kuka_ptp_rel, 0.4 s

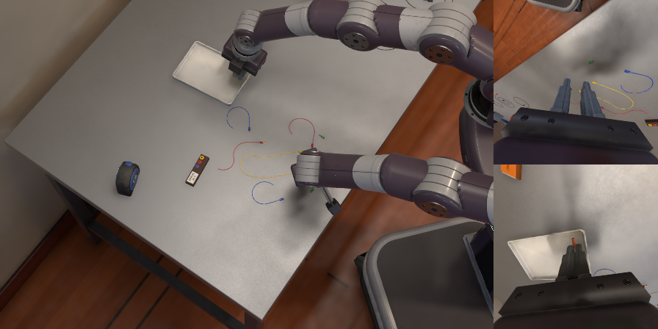R joints 35 67 27 34 -3 43 -78, 522 -523 34, 10 -11 -99, -70 70 -15, 4. L joints -39 56 39 34 30 52 -69, 419 -210 71, -22 -33 -92, 97 -2 -22, 23. Torso joints 781. Camera 726 368 1590, -9 -38 -92, -97 24 0

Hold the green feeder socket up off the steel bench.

R: GRIP(0.0)
L: PTP_REL {A1 -2.01, A2 1.43, A3 0.58, A4 -2.42, A5 -10.63, A6 -0.76, A7 -25.29}
